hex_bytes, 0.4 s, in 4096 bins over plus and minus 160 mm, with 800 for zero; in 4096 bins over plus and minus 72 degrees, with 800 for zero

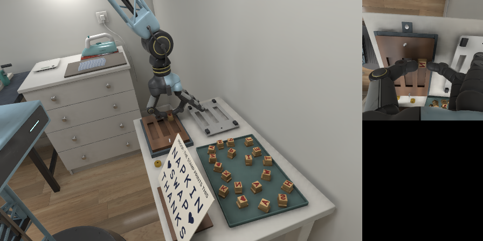R -98 461 713, 0 100 3, 95 -1 31, 19, tips 0 -22 158, 30 121 160, 0 20 160, -30 121 160. Base. Camera 502, -7 57 82, 99 12 0

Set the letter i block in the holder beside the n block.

7F6809727800800800E088008008008008167E98008008008008167E9800800800
